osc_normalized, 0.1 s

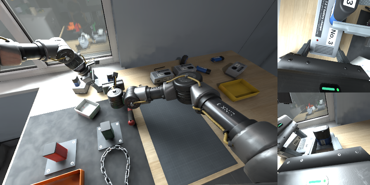R 660 143 73, 93 27 -24, 27 -96 0, 44. L 652 227 32, 10 -36 -93, -96 -27 0, 75. Base. Head -2 48. Camera 129 -3 535, 67 -2 -74, -4 -100 0

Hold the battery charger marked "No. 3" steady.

[0.000, 0.000, -0.007, 0.000, 0.000, 0.000, -0.22, 0.000, 0.000, 0.000, 0.000, 0.000, 0.000, -0.82, 0.000, 0.000, 0.000, 0.000, 0.000]
